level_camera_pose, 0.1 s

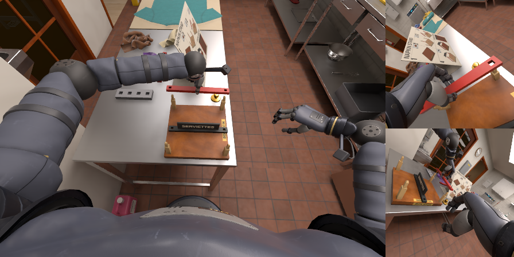R 331 503 305, -31 91 28, -68 -42 61, 34, tips 15 22 125, 24 71 126, 6 72 125, -10 40 66, -21 39 60. L 22 506 496, -2 100 -2, -7 -2 -100, 21, tips 15 -26 125, 24 -63 125, 6 -62 125, -10 -43 56, -22 -42 51. Base. Head 5 60. Camera 675, 0 87 50, 100 0 0
R583626326469591528432458561034t500500500i500500500m500500500r500500500l500500500 L505626374498600498493498400021t500500500i500500500m500500500r500500500l500500500 B500500500 E500500

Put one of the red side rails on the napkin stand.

Ri500501500r500500499 L507629374498600497495497400007t501484496i499506498m500507497
